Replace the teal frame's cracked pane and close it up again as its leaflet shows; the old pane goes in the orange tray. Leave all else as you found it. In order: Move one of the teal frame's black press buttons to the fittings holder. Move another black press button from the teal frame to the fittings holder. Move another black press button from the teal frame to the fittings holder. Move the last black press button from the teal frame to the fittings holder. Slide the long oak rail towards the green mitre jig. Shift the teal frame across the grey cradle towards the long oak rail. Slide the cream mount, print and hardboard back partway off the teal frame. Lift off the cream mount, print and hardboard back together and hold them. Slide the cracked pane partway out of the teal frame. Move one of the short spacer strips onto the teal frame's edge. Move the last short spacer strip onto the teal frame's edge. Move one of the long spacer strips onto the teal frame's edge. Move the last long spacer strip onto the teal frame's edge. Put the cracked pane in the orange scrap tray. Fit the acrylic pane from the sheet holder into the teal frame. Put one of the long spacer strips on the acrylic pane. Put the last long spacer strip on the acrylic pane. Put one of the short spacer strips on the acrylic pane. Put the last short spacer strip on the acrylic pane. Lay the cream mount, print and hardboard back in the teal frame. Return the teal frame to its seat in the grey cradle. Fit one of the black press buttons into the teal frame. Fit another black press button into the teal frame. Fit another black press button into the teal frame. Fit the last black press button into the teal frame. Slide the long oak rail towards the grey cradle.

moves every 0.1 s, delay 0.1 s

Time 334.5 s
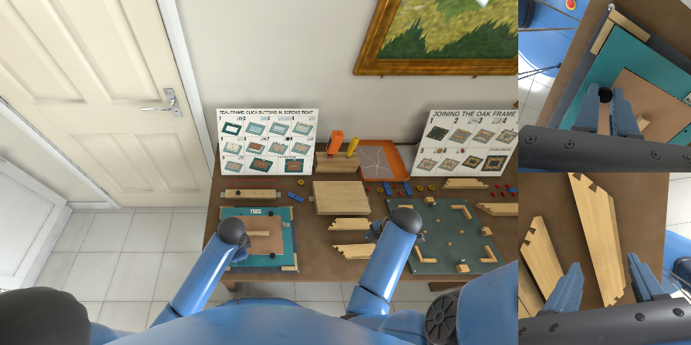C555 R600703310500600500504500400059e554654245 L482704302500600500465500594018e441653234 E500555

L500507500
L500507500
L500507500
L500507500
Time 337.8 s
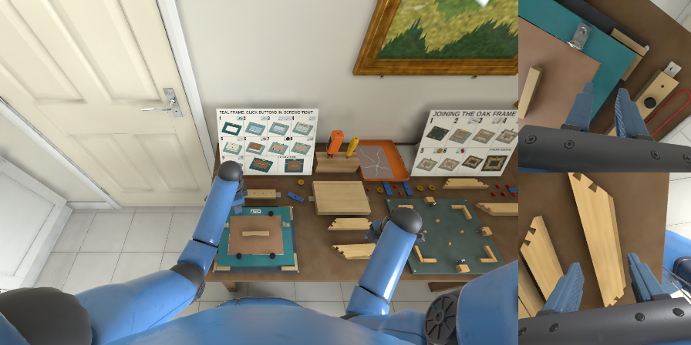C555 R600703310500600500504500400059e554654245 L477700353500600499465501594031e456646279 E500555

L497506545
L498514532
L499520517
L500514506
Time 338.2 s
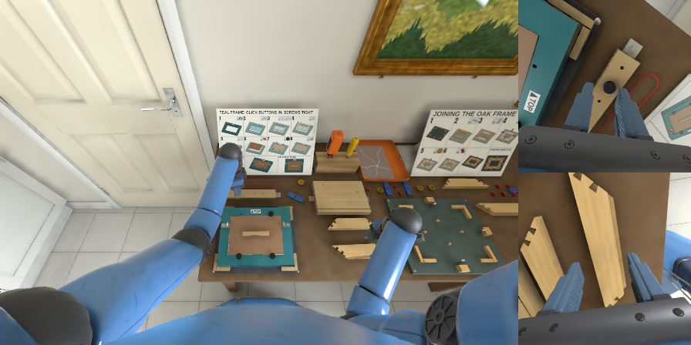C555 R599703310500600500504500400059e554654244 L475704369500600499465501594031e457638293 E500555

hold
hold
L500500499501500500500
hold
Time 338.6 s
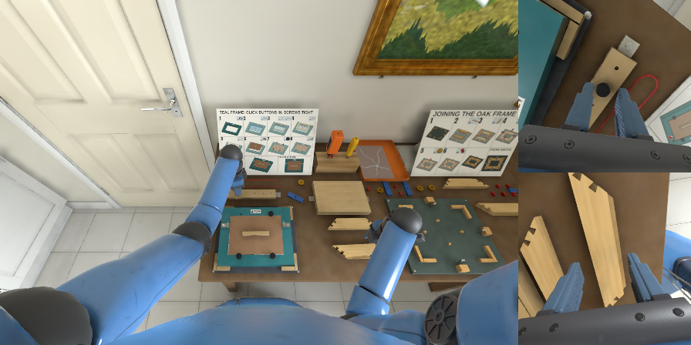C555 R599703310500600500504500400059e554654245 L475707370500600500465501594031e457638293 E500555

L501506500
L503515500
L503516500
hold
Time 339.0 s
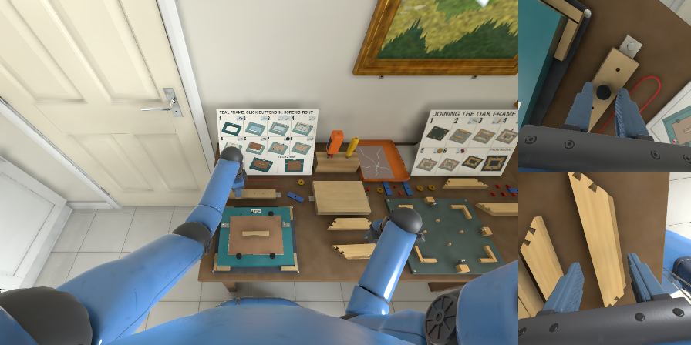C555 R600703310500600500504500400059e554654245 L476711370500600500465500594031e458637294 E500555

hold
hold
L500500499
hold
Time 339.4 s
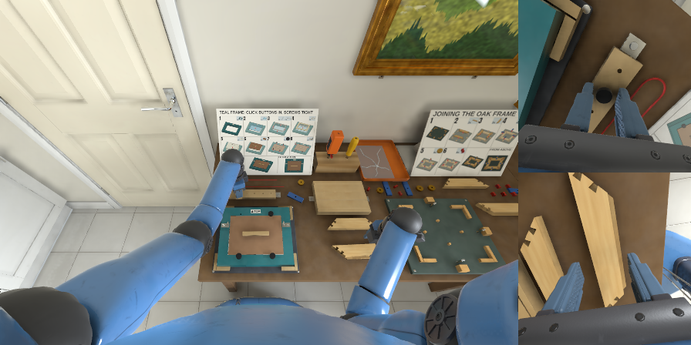C555 R600703310500600500504500400059e554654245 L476712370500600500465500594031e458637294 E500555

L501500500500500500469
hold
hold
hold
